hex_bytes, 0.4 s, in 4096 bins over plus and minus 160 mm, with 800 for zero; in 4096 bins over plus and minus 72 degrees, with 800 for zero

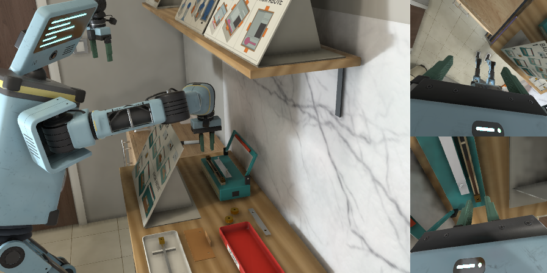R -28 682 1556, -1 100 -1, -97 -1 -25, 28. L -443 344 1775, 0 100 0, 67 0 -75, 110. Base. Camera 799, -2 38 93, 100 5 0

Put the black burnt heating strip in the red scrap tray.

7B27F67FC800800800BFD800800800800800800000800800800
